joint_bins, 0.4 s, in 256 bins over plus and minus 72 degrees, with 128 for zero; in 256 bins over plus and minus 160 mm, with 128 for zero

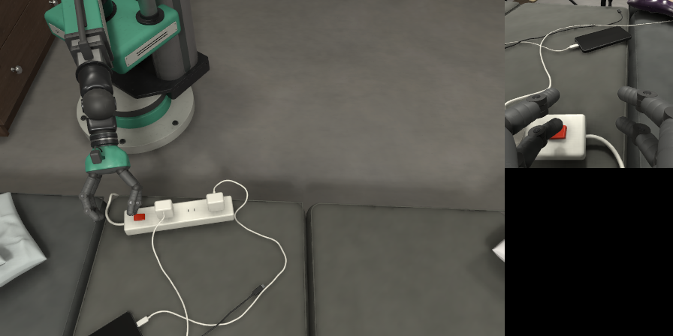R joints -55 20 38 -12 -34 105, 499 592 81, 57 61 -55, 73 -68 -1, 59, tips 19 -37 146, 18 38 146, -18 37 146, -18 -38 146. Torso joints 276. Camera 666 1104 893, -46 -34 -82, -60 80 0

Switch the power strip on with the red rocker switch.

128 130 130 128 125 128 121 128 128 128 128 128 128 128 128 128 128 128 128 128
